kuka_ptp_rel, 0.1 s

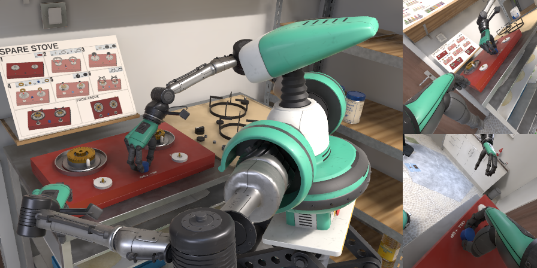R joints 119 29 -112 100 118 -39 -24, 489 43 81, 0 0 -100, 16 99 0, 23, tips 14 24 124, 24 61 126, 6 63 125, -10 42 56, -22 41 51. L joints 58 98 -56 99 155 -53 -80, 479 382 120, 23 -32 -92, -52 76 -39, 90, tips 15 6 125, 21 -99 126, 4 -99 125, -12 -100 122, -28 -99 104. Torso joints 179. Base. Camera -115 938 729, 38 -81 -44, -89 -44 5

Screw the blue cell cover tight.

R: PTP_REL {A1 5.06, A2 -2.52, A3 -4.99, A4 1.92, A5 -4.06, A6 3.92, A7 12.48}
R: GRIP(8.5)
L: PTP_REL {A1 0.03, A2 0.00, A3 0.04, A4 -0.05, A5 0.00, A6 -0.07, A7 0.03}
